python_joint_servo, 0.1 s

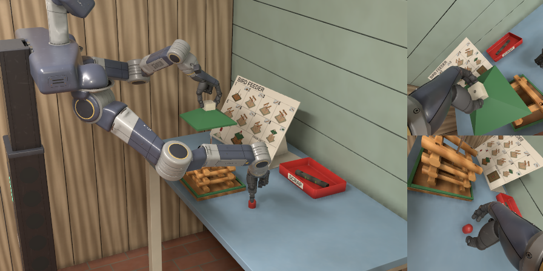R joints 45 64 -78 45 99 -64 -71, 601 -289 53, 0 0 -100, 50 87 0, 47, tips 15 16 124, 23 77 125, 7 78 125, -10 40 66, -22 39 60. L joints 8 78 -61 84 38 -100 59, 559 -3 302, 0 1 -100, -100 -2 0, 35, tips 15 -21 124, 24 -71 125, 6 -71 125, -10 -42 56, -22 -42 51. Torso joints 601. Base. Camera -254 -1771 1021, 38 84 -40, 91 -41 1
right.servo_j([0.780, 1.121, -1.367, 0.787, 1.728, -1.112, -1.246])
right.gripper.move(0.047)
right.move_thumb(0.015, 0.016, 0.124)
right.move_index(0.023, 0.077, 0.125)
right.move_middle(0.007, 0.078, 0.125)
right.move_ring(-0.010, 0.040, 0.066)
right.move_little(-0.022, 0.039, 0.060)
left.servo_j([0.133, 1.367, -1.071, 1.470, 0.670, -1.752, 1.028])
left.gripper.move(0.035)
left.move_thumb(0.015, -0.021, 0.124)
left.move_index(0.024, -0.071, 0.125)
left.move_middle(0.006, -0.071, 0.125)
left.move_ring(-0.010, -0.042, 0.056)
left.move_little(-0.022, -0.042, 0.051)
torso.move(0.601)
base.move(0.000, 0.000, 0.000)

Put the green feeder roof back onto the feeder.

right.move_little(-0.021, 0.039, 0.059)
left.servo_j([-0.001, 1.416, -1.081, 1.399, 0.670, -1.784, 1.101])
left.gripper.move(0.020)
left.move_thumb(0.017, -0.043, 0.118)
left.move_index(0.023, -0.059, 0.122)
left.move_middle(0.006, -0.060, 0.122)
left.move_ring(-0.010, -0.043, 0.056)
